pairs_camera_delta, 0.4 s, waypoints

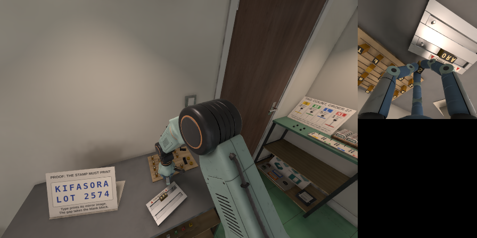R -63 346 691, 1 85 53, -80 33 -51, 11, tips 0 -6 145, 15 8 146, -16 8 146. Base. Camera 726, 0 -85 -52

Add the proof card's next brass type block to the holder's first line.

position x=+8 y=+30 z=-40 rotation rx=-1.0 ry=-3.9 rz=-1.3 grip=-11 thumb thumb_x=+0 thumb_y=+7 thumb_z=-4 index index_x=-13 index_y=-6 index_z=-7 middle middle_x=+14 middle_y=-6 middle_z=-7 | base forward=+0 left=+0 turn_left=+0.0
